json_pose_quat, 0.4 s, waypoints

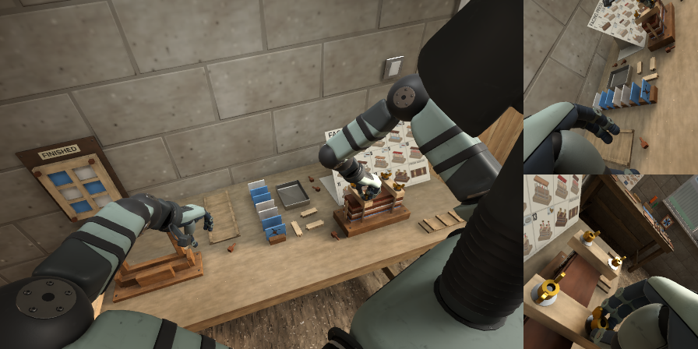R 431 -308 166, 2 -4 -100, -49 -87 3, 6, tips 12 30 104, 21 50 105, 4 47 104, -8 37 47. L 511 211 273, 0 0 -100, -54 84 0, 41, tips 13 -12 105, 20 -66 105, 5 -66 105, -8 -34 55. Base. Camera 30 253 779, 71 -35 -61, -52 -85 -12
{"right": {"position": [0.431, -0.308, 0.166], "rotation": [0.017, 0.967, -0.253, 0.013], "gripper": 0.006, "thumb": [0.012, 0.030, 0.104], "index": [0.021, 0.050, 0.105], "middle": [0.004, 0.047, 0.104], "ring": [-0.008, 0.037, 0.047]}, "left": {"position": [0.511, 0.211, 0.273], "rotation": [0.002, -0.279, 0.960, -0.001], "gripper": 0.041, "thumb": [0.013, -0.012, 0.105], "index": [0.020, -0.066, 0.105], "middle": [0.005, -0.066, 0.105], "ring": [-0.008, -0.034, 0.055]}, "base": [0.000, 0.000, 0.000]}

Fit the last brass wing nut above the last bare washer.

{"right": {"position": [0.431, -0.307, 0.164], "rotation": [0.015, 0.805, -0.593, 0.005], "gripper": 0.000, "thumb": [0.016, 0.042, 0.100], "index": [0.019, 0.040, 0.102], "middle": [0.005, 0.043, 0.103]}, "left": {"index": [0.020, -0.067, 0.105], "middle": [0.005, -0.067, 0.105]}}
